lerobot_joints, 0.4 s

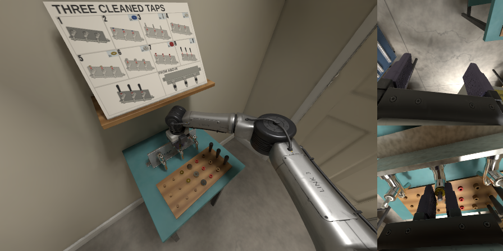R joints 92 22 -99 75 -86 82 -145, 618 -105 921, 0 0 -100, 31 -95 0, 19. L joints -6 122 28 120 127 -89 40, 357 353 1175, 0 0 -100, 0 -100 0, 94. Torso joints 347. Base. Head -19 44. Camera 238 -26 1420, 68 -23 -69, -32 -95 0
{"right_j1.pos": 92.5, "right_j2.pos": 21.7, "right_j3.pos": -99.5, "right_j4.pos": 75.2, "right_j5.pos": -85.6, "right_j6.pos": 82.4, "right_j7.pos": -145.0, "right_grip.pos": 20, "left_j1.pos": -6.2, "left_j2.pos": 122.4, "left_j3.pos": 27.7, "left_j4.pos": 120.3, "left_j5.pos": 127.5, "left_j6.pos": -89.2, "left_j7.pos": 39.9, "left_grip.pos": 100, "t1.pos": 346.6, "forward.pos": 0.0, "left.pos": 0.0, "turn_left.pos": 0.0, "pan.pos": -18.8, "tilt.pos": 43.9}

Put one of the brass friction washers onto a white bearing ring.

{"right_j1.pos": 92.2, "right_j2.pos": 21.6, "right_j3.pos": -99.6, "right_j4.pos": 75.1, "right_j5.pos": -85.8, "right_j6.pos": 82.2, "right_j7.pos": -145.0, "right_grip.pos": 34, "left_j1.pos": -6.2, "left_j2.pos": 122.4, "left_j3.pos": 27.7, "left_j4.pos": 120.2, "left_j5.pos": 127.5, "left_j6.pos": -89.2, "left_j7.pos": 39.9, "left_grip.pos": 100, "t1.pos": 346.6, "forward.pos": 0.0, "left.pos": 0.1, "turn_left.pos": 0.0, "pan.pos": -18.8, "tilt.pos": 43.9}
